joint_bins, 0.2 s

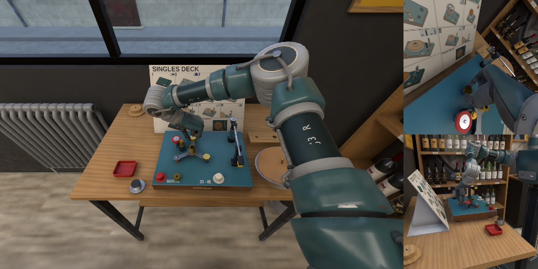R joints 105 17 -120 85 -91 99 -29, 567 -104 883, 0 0 -100, 4 -100 0, 10, tips 15 30 124, 15 64 125, 7 45 63, -10 42 56, -22 41 51. Torso joints 622. Base. Camera 133 -23 1345, 68 -18 -71, -26 -97 0

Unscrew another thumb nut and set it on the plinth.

137 145 122 165 89 97 79 0 128 129 128 128 128 128 128 128 128 128 128 128 128 128 128 128 128 128 128
